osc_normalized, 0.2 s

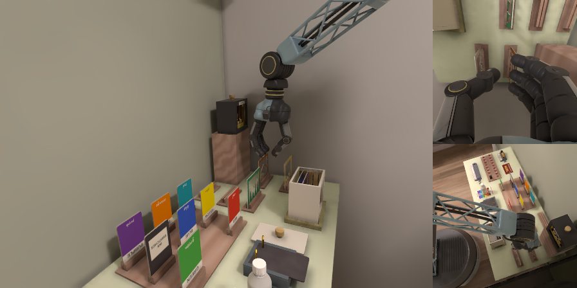R 742 -156 142, 8 1 -100, 99 14 8, 16, tips 0 -20 176, 30 19 178, 0 18 178, -30 18 178. Base. Camera 413 571 386, 59 -76 -27, -80 -60 -6

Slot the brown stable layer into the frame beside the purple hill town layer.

[0.129, -0.094, -0.018, 0.000, 0.000, 0.000, 0.79, 0.000, 0.000, 0.000, 0.000, 0.000, 0.000, 0.000, 0.000, 0.000, 0.000, 0.000, 0.000, 0.000, 0.000, 0.000]
